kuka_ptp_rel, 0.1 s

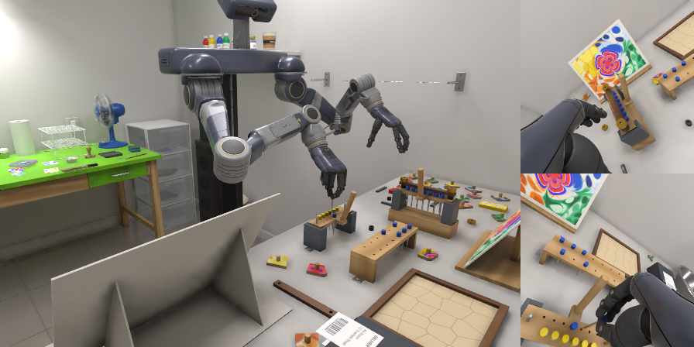R joints 18 62 -85 107 26 -104 89, 451 -30 157, 0 0 -100, 97 -23 0, 2, tips 15 37 124, 24 53 125, 6 56 125, -10 42 56, -22 41 51. L joints 67 63 -65 118 51 -92 33, 462 270 249, 0 0 -100, -100 0 0, 96, tips 15 12 123, 21 -106 124, 4 -106 125, -13 -107 122, -28 -104 102. Torso joints 615. Base. Camera 958 -848 509, -67 68 -29, 71 70 -1

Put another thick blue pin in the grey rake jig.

R: PTP_REL {A1 0.06, A2 -0.24, A3 -0.28, A4 -0.10, A5 -0.28, A6 0.23, A7 0.08}
R: GRIP(0.0)
